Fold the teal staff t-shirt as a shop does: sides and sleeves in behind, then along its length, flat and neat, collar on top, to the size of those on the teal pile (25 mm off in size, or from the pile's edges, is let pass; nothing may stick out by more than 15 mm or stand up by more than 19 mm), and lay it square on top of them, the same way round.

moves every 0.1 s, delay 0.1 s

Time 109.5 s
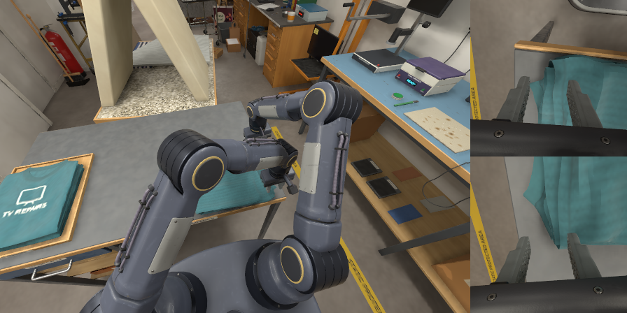C552 R526662387507600502404507474041e551559327 L540662333506600502404507474042e483562293 E485552

R483493495 L484493496
R479491494 L480491494
R475489492 L474489493
R470488492500500500503 L470488492
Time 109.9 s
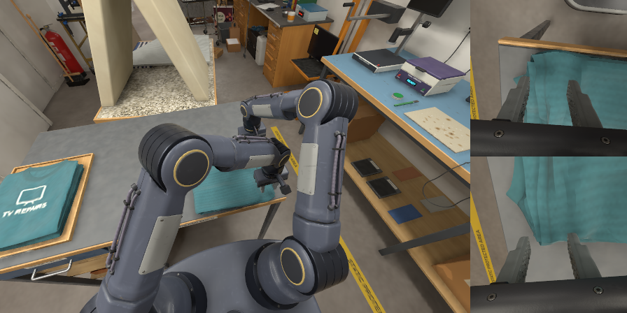C552 R519659385507600502404507474041e548558327 L532659332507600502404507474042e477558292 E485552

R466487491 L466488491
R464488490 L464488491500500500503
R463488491 L463488490
R463489490 L463489491
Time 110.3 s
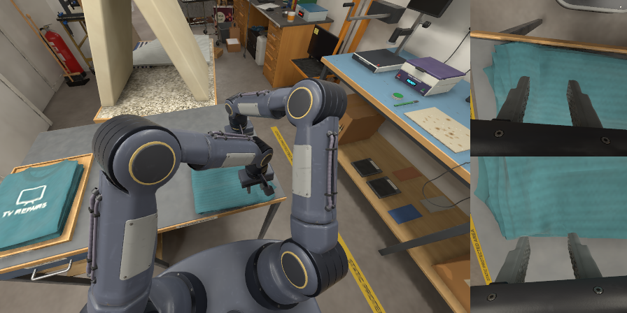C552 R505654382507600502404507474044e541556325 L518654328507600502404507474042e466550289 E485552

R464491490 L464491491
R464492491 L463493491
R463494490 L463494490
R463496490 L463495490
